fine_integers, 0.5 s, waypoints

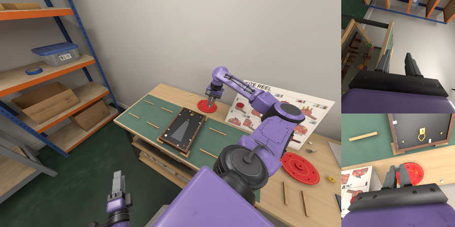R 357 -654 127, 0 1 -100, 97 25 0, 14. L 369 1 89, 90 -42 -8, 8 -3 100, 40. Base. Head -43 45. Camera 110 -56 624, 52 -48 -71, -68 -73 0
35731,-65369,12734,-19193,-24864,-102,1418,36868,57,8932,14548,9255,8490,4000,0,0,0,-7509,7861

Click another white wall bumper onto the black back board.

35590,-65390,12811,-19201,-24874,-118,30,36833,38,8947,14544,9256,8497,4000,-15,-1,1953,-7498,7858
